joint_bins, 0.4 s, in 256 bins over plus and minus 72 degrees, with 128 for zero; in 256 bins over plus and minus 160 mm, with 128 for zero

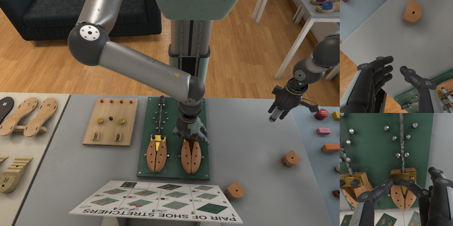R joints 80 10 -112 94 -67 -12 84, 435 -9 54, 0 0 -100, 0 100 0, 11, tips 0 -15 144, 23 78 145, 0 13 146, -23 83 143. L joints 99 67 -123 127 -68 -12 -72, 373 326 137, 0 0 -100, 77 -63 0, 15, tips 0 17 145, 23 -16 147, 0 -15 147, -23 -15 147. Torso joints 901. Base. Camera 814 -42 775, -57 -5 -82, -5 100 -2

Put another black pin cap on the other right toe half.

128 128 128 128 128 128 128 26 128 121 130 128 128 128 128 138 132 128 128 128 128 128 128 128 128 128 128 30 128 128 128 128 128 128 128 128 128 128 128 128 128 128 128 128
